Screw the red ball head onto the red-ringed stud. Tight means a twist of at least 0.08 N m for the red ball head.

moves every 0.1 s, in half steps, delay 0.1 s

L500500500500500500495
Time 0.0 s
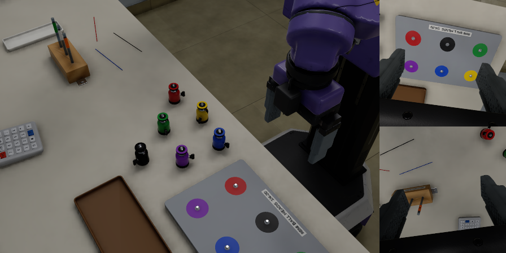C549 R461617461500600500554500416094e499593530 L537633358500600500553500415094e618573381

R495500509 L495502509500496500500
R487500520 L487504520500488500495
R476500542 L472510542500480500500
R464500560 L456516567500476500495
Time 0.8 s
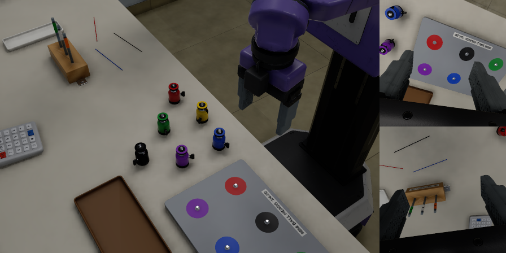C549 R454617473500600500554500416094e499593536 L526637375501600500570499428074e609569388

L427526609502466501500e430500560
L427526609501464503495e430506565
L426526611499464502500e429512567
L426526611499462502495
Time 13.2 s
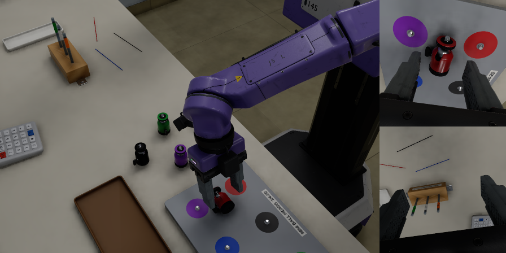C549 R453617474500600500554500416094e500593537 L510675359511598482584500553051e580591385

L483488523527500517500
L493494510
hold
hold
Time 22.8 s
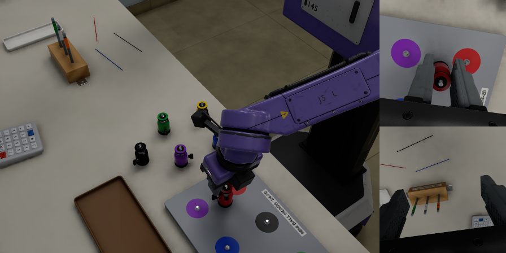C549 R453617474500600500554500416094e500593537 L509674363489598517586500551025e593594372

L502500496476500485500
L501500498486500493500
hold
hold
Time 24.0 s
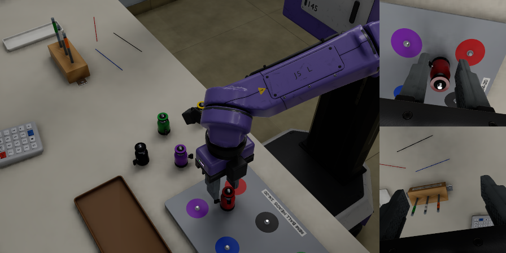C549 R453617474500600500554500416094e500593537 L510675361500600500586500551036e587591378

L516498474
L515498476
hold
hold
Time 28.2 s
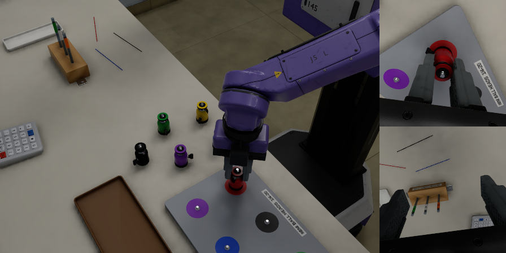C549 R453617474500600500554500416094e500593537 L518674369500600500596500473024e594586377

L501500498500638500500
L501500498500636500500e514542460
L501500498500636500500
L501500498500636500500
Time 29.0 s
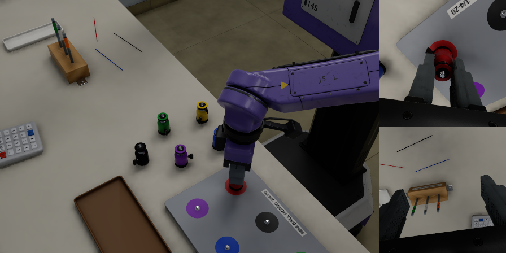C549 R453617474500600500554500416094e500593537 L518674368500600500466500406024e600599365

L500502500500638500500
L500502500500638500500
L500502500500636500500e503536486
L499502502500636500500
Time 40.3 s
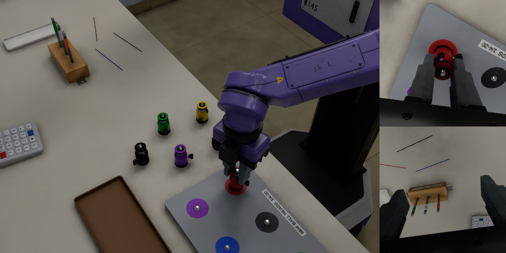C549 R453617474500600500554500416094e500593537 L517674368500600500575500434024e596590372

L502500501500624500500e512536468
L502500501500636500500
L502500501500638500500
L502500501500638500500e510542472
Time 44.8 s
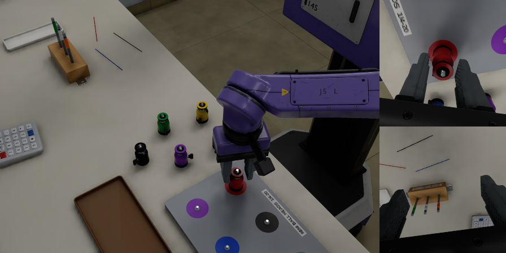C549 R453617474500600500554500416094e500593537 L517674368500600500403500476036e600607361

L500498500500360500500
L500498500502360501500e494464520
L500498500502362501500
L502500501501362498500e493468521
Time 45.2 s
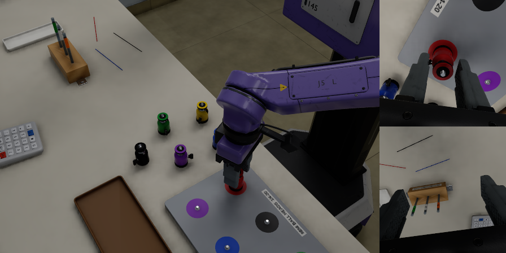C549 R453617474500600500554500416094e500593537 L517674368500600500453500412036e599601364

L502500501501360498500
L500500500500384500500
L500498500500430500500
hold
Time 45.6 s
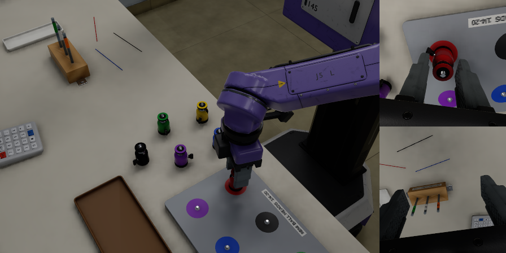C549 R453617474500600500554500416094e500593537 L517675369500600500531500405036e598595368

hold
L501500498500498500483
hold
hold
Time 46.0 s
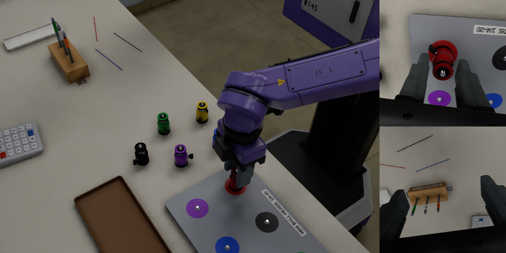C549 R453617474500600500554500416094e500593537 L518674369500600500543500410027e597593369

hold
L500500500500526500500
L500500500500568500494e507524481
L500500500500608500500
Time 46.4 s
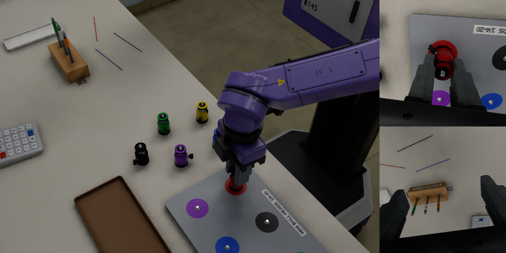C549 R453617474500600500554500416094e500593537 L518674369500600500541500409024e597593369

L500500500500628500500
L500500500500634500500e509542473
L500500500500636500500
L500500500500636500500
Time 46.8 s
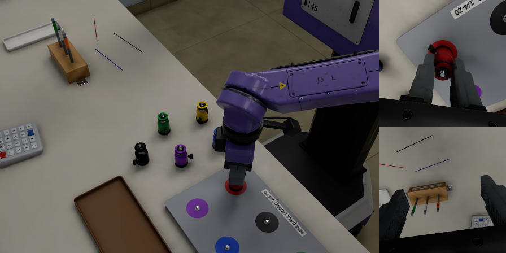C549 R453617474500600500554500416094e500593537 L518674368500600500473500404024e599599365

L500500500502636501500
L500500500502636501500e507538481
L500500500500636500500
L502500501500636500500
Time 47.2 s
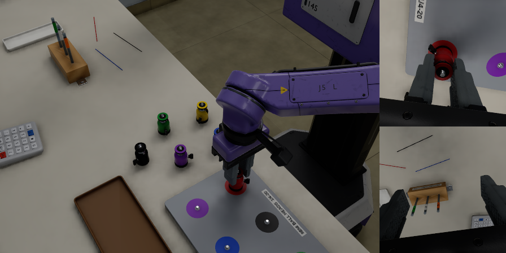C549 R453617474500600500554500416094e500593537 L517674368500600500411500454024e600606362

L502500501500636500500e505538487
L502500501500636500500
L502500501502636501500
L502500501502636501500
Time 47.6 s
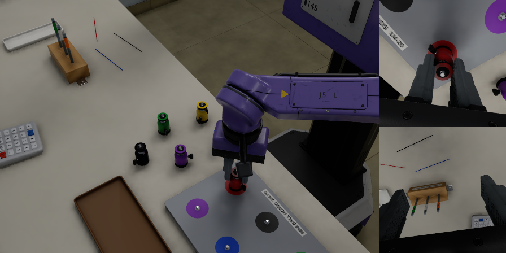C549 R453618474500600500554500416094e500593537 L517674368500600500406500533024e601612359

L502500501500636500500e502534492
L502500501500636500500
L502500501502636501500
L502500501502628501500e501534494
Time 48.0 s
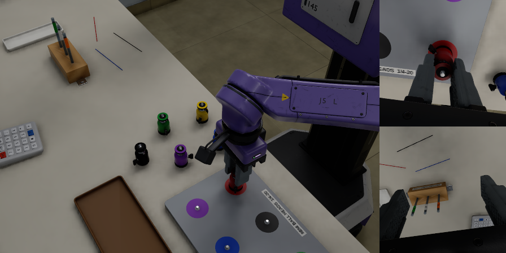C549 R453617474500600500554500416094e500593537 L517674368500600500459500591024e601617358

L502500501500616500500
L502500501500594500500
L502500501500572500500
L502500501500548500500
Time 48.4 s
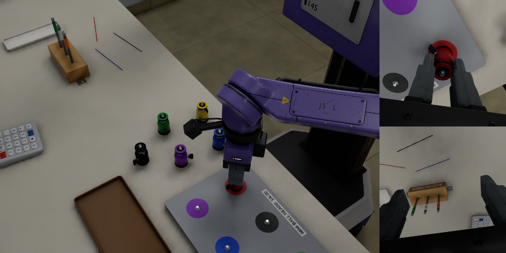C549 R453617474500600500554500416094e500593537 L517674369500600500528500596024e601622357

L500500500
L500500500500512500500
hold
hold
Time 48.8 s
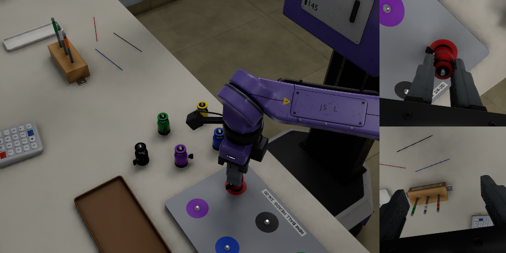C549 R453617474500600500554500416094e499593537 L518674368500600500546500589024e601623357

hold
L500500500500502500512
hold
hold
hold
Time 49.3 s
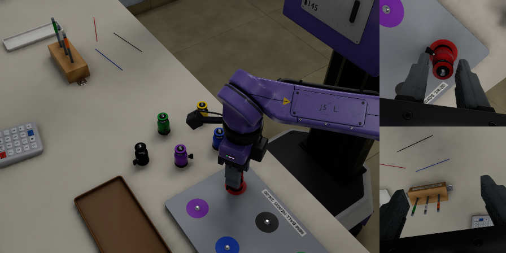C549 R453617474500600500554500416094e500593537 L518675368500600500547500588036e601623357

L500492500500500500519
L500478500
L500450500500500500519
L500420500e499466506
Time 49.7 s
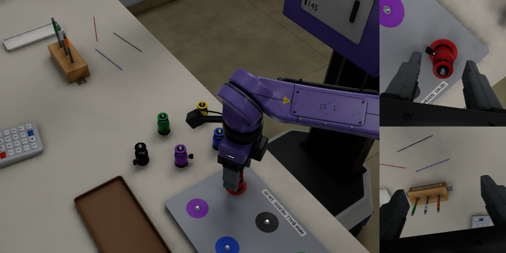C549 R453617474500600500554500416094e500593537 L517673368500600500547500588055e601622357

L501400503500500500519e495460509
L501398503
L502414501
L500436500
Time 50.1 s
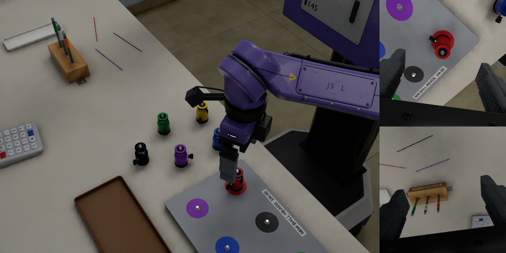C549 R453617474500600500554500416094e500593537 L518658369500600500547500588093e600616359

L500462500
hold
L500494500
hold
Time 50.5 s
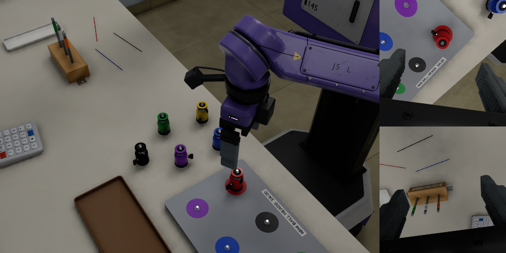C549 R453617474500600500554500416094e500593537 L518650369500600500547500588093e599611360

hold
hold
hold
hold
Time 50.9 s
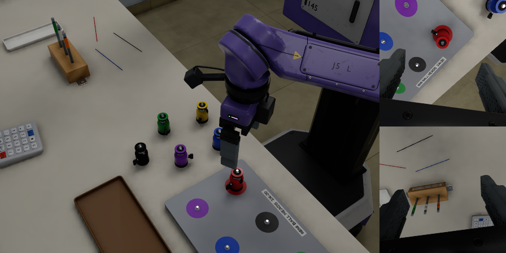C549 R453617474500600500554500416094e500593537 L518650369500600500547500588093e599611360

hold
hold
hold
hold
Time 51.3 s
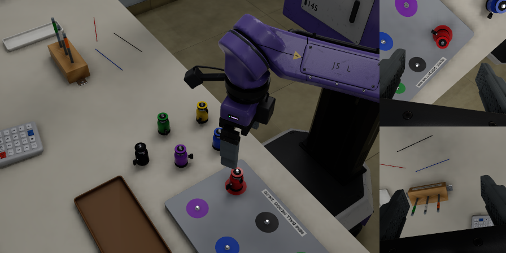C549 R453617474500600500554500416094e500593537 L517650369500600500547500588093e599611360

done
